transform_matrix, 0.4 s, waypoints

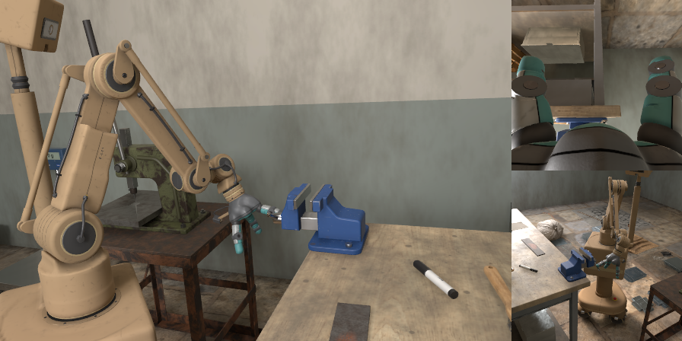R 519 79 877, 35 -35 -87, 92 29 26, 133, tips 0 -80 120, 70 40 120, -87 50 105. Camera 75 -1002 1361, 37 89 -25, 91 -40 -7
matrix: -0.163 0.921 0.353 0.519 0.888 0.293 -0.354 0.079 -0.429 0.256 -0.866 0.877; gripper: 0.133; thumb: 0.000 -0.080 0.120; index: 0.070 0.040 0.120; middle: -0.087 0.050 0.105

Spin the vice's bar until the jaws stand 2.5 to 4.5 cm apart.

matrix: -0.181 0.923 0.339 0.457 0.892 0.299 -0.338 0.019 -0.413 0.242 -0.878 0.853; middle: -0.084 0.049 0.107
